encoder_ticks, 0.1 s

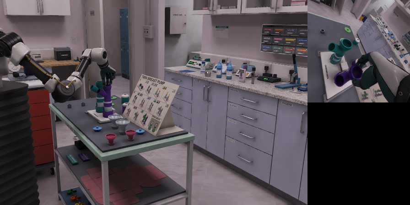R joints 23 36 107 42 -89 -1, 514 -369 233, 2 -2 -100, 97 23 2, 42, tips 13 17 124, 24 73 125, 7 75 126, -10 43 56, -22 42 51. Torso joints 428. Base. Camera -961 -1534 613, 84 48 -26, 49 -87 0
2312,2458,3269,2521,1040,2034,42,13,17,124,24,73,125,7,75,126,-10,43,56,-22,42,51,428,0,0,2048

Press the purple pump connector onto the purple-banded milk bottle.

2311,2456,3268,2520,1040,2033,28,15,32,122,23,66,124,7,66,124,-10,43,56,-21,41,52,427,0,0,2048
